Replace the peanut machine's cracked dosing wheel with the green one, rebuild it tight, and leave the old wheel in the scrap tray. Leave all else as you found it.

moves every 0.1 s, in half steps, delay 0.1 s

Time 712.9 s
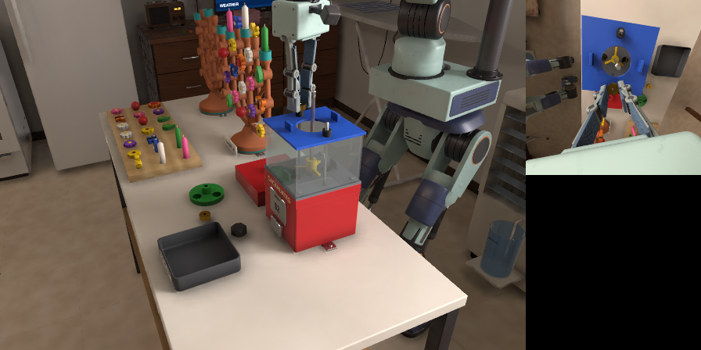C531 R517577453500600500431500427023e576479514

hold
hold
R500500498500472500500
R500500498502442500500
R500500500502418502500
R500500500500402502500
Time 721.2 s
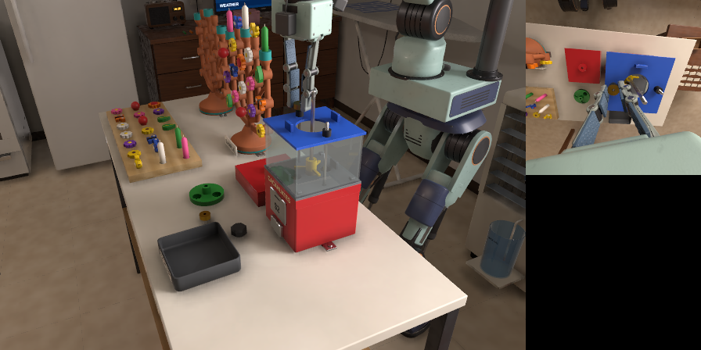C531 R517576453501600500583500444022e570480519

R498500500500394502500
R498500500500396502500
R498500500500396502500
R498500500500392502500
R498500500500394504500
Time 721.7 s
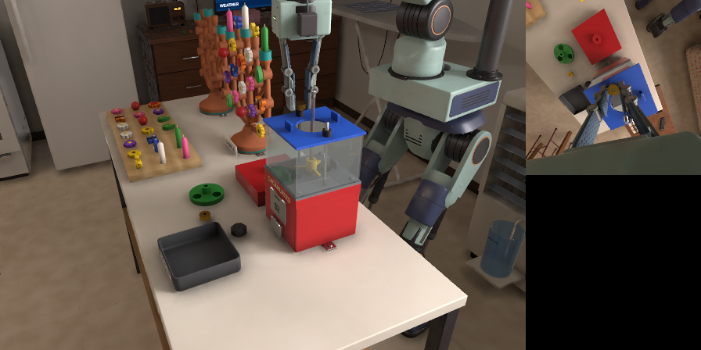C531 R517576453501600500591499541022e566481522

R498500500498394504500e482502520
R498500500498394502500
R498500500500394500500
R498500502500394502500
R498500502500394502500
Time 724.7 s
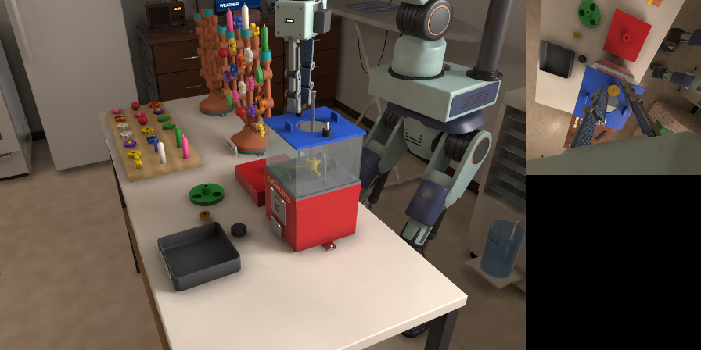C531 R517576453500600500565500576035e564481524

R500500500500606500500
R502500500500606498500
R500500500500608498500
R500500498500606500500
R500500500498604500500
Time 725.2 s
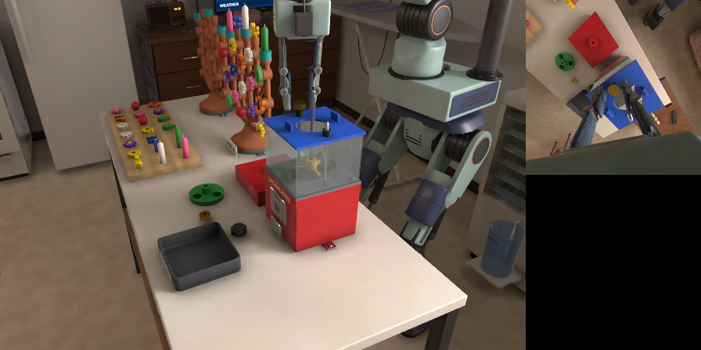C531 R517576453500600500599500485035e568480520

R500498500498604500500
R500500500500606498500
R500500500500604498500
R500500500500604500500
R500500500498606500500
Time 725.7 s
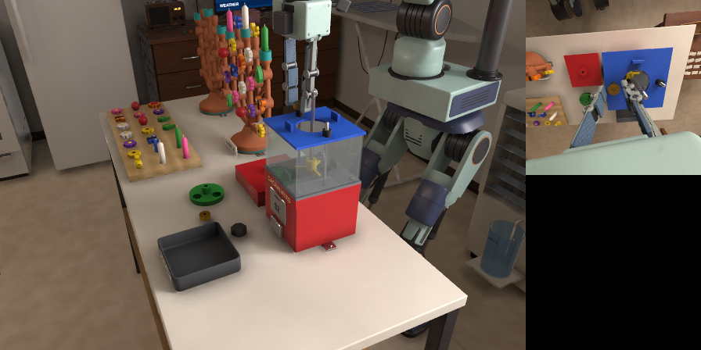C531 R517576453500600500541500409035e572480517

R500500500498606498500
R500500500500606498500
R500500500500606498500
R502502500500604500500
R500500500500606500500
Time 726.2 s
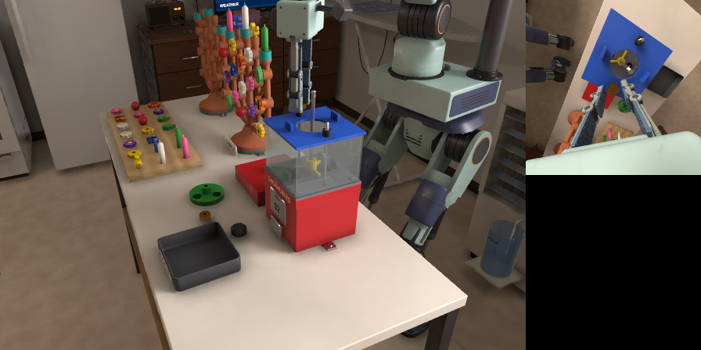C531 R517576453500600500445500417035e576480514

R500500500500606500500
R500500500500606498500
R500500500498604498500
R500500500498594500500
R500500500500578500477
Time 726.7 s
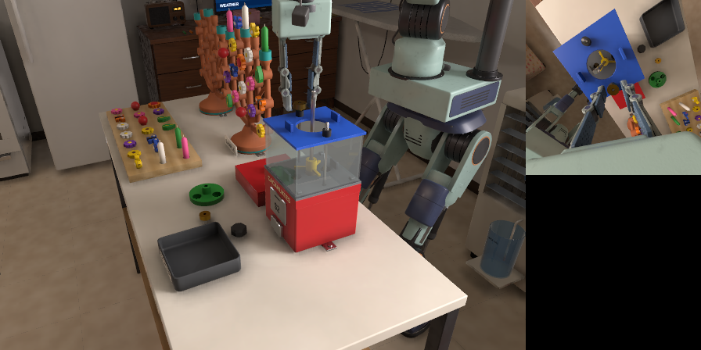C531 R517576453500600500400500499035e579480511

R500500500500552500500
R498500500500528500500
R500500500500506500500
R498498500500488500500
R498498500500464500500
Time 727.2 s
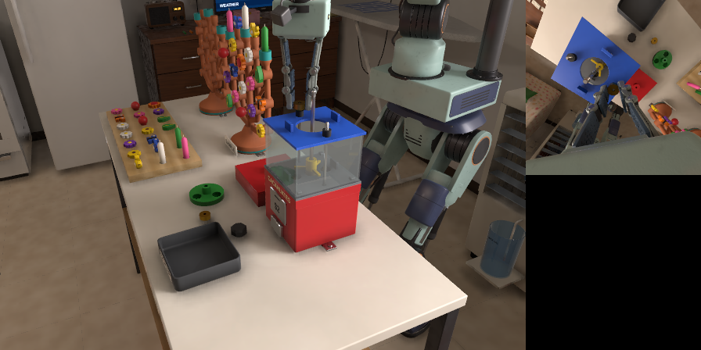C531 R517576453500600500402500520023e580480510

R498498500500440502500
R498498500500416502500
R498498500500402502500
R498498500500394502500
R498498500500392502500
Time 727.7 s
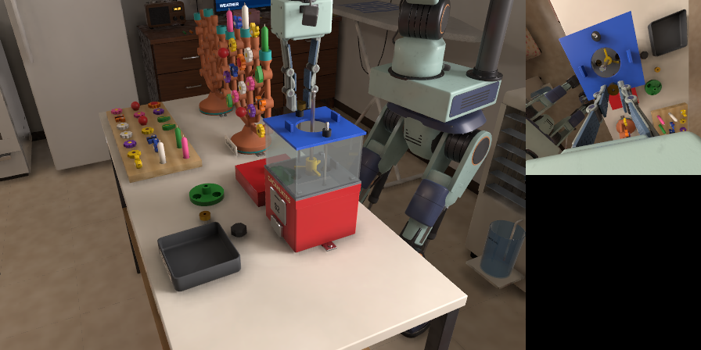C531 R517576453501600500417501444022e577480513

R498498500500394502500
R498498500500392504500
R498498500500392504500
R498498500500390502500
R498498500500392502500
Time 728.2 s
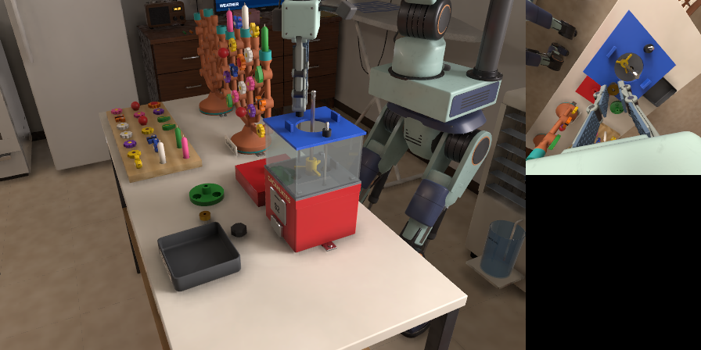C531 R517576453500600500503500400022e574480516

R498498500500392502500
R498498500500392502500
R498498500500392502500
R498498500500392502500
R498498500500392502500
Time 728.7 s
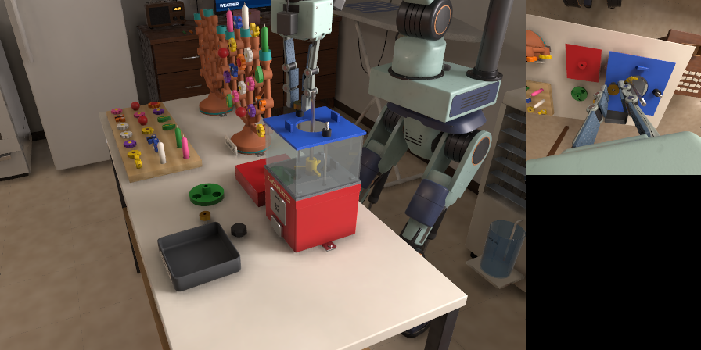C531 R517576453501600500587499451022e570480519

R498498500500394502500
R498498500500394504500
R498498500500392504500
R498498500500392502500
R498498500500392502500e480504516
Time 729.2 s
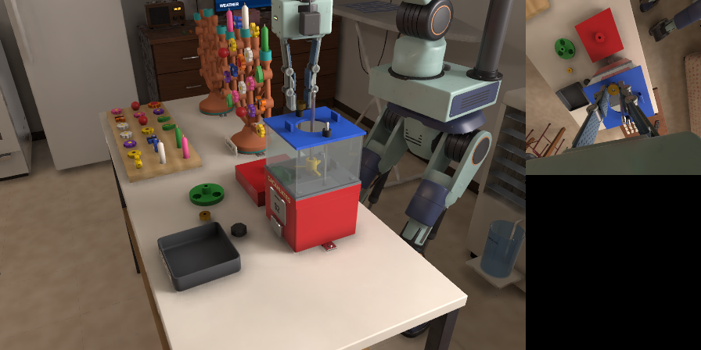C531 R517576453501600500588499548022e566480522

R498498500500392502500
R498498500500394502500
R498498500500392502500
R498498502500390502500
R498498502500394502500
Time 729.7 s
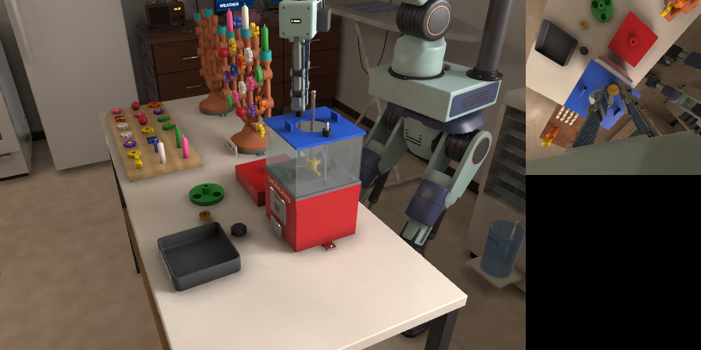C531 R517576453501600500504500600022e561482526

R498498502500406502500
R498500502500420502500
R498500502500452502500
hold
hold
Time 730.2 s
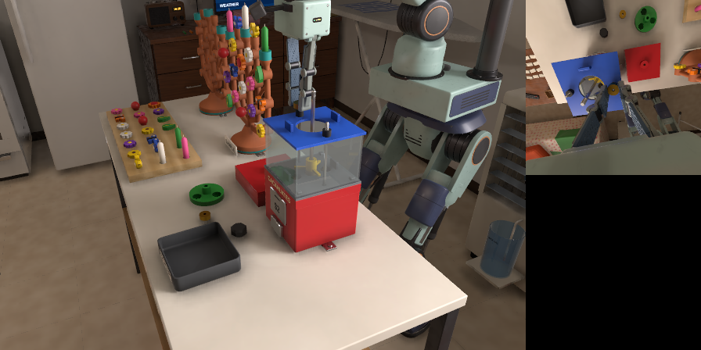C531 R517576453500600500449500586022e558483528

R498500502500504500512
R498500502500514500500
R500500502500536500500
R502500498500558500500
R502500500500582500500
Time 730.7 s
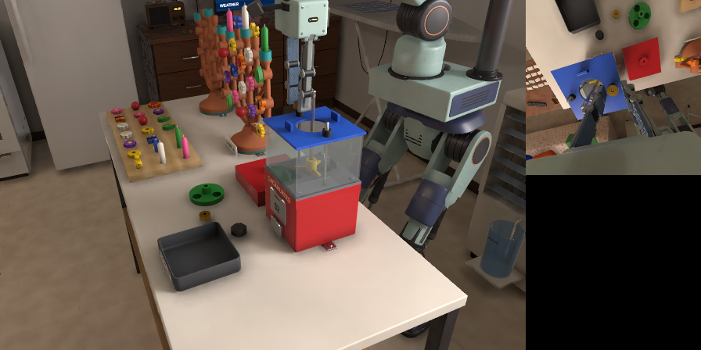C531 R517576453500600500473500596035e559482527

R502500500500600500500
R502500500500604500500
R500500500500604500500
R500500500498606500500
R500500500498606498500
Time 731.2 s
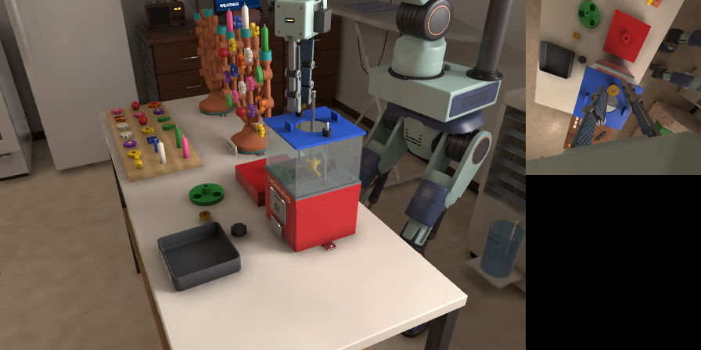C531 R517576453500600500565500576035e565481524

R500500500500606498500
R500500498500606498500
R502500498500604500500
R500500500500606500500
R500500500500606500500
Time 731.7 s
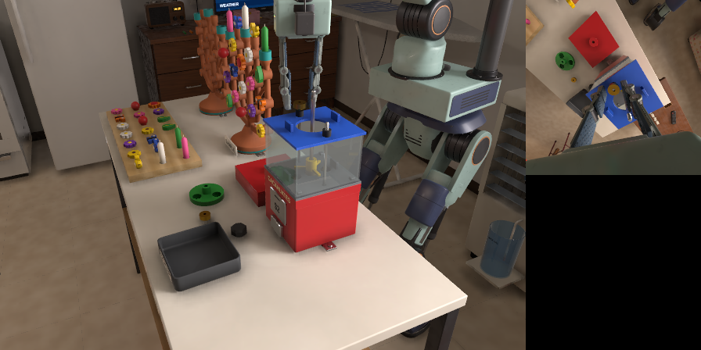C531 R517576453500600500599500486035e569480520

R500498500498604498500
R500498500498606498500
R500500500500604500500
R500502500500604500500
R500500500500606498500
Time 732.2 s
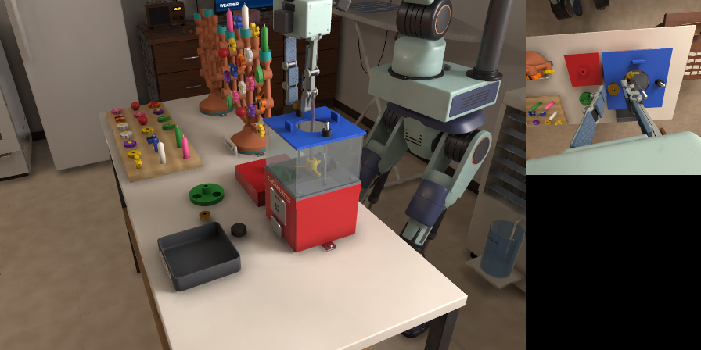C531 R517576453500600500542500409035e572479517

R498500502500606498500
R500500500500608500500
R502500500498606500500
R500500498498606500500
R500500500500606498500
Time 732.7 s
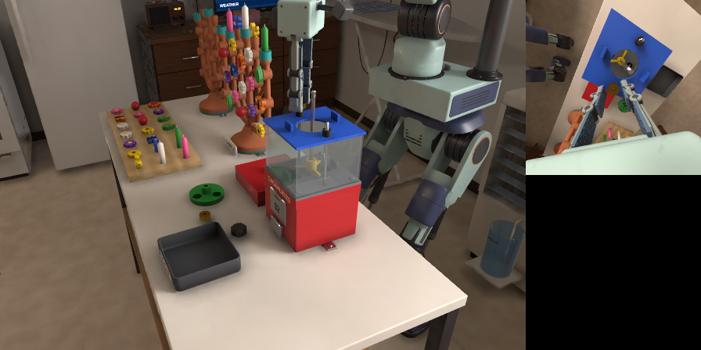C531 R517576453500600500445499416035e576479514

R500502500500606498500
R500500500500606500500
R500500500500604500500
R500500500498592500500
R500500500498580500477
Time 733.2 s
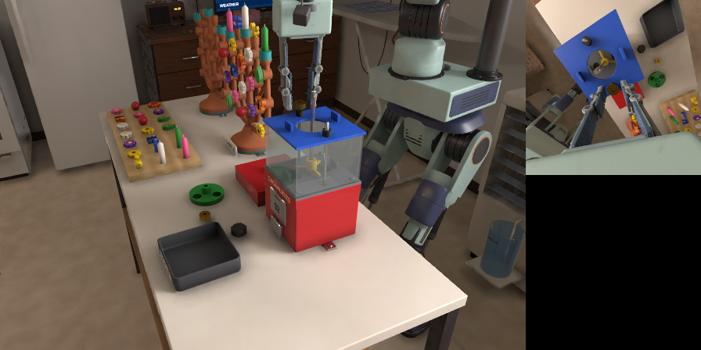C531 R517576453500600500400500498035e579480511

R500498500500552498500
R500500500500528498500
R500500500500506500500
R498500500500488502500
R498500500500464502500
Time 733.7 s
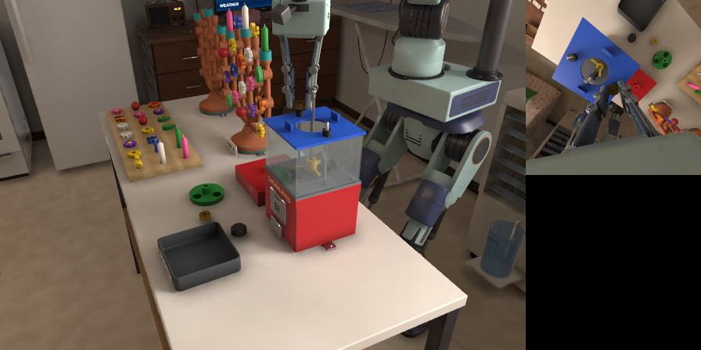C531 R517576453500600500402500520023e580480510

R498500500500440502500
R498500500500416502500
R498500500500402502500
R498500500500394502500
R498500500500394502500
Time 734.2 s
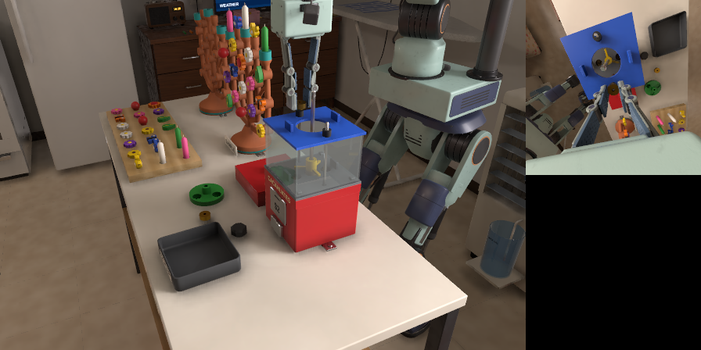C531 R517576453501600500417500445022e577480513

R498500500500392502500
R498500500500394504500
R498500500500392504500
R498500500500390502500
R498500500500394502500
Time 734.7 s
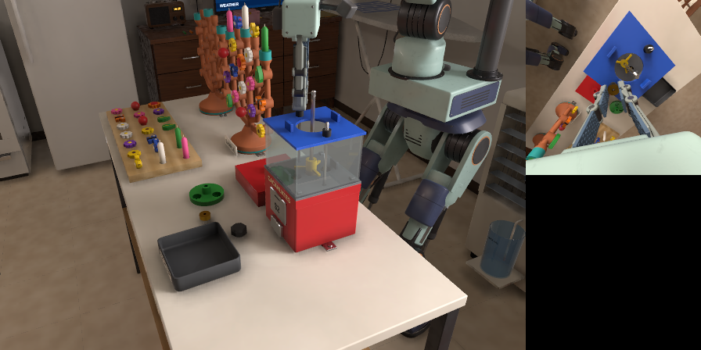C531 R518576453500600500504500400022e574479516

R498500500500392502500
R498500500500392502500
R498500500500394502500
R498500500502394502500
R498500500502392502500
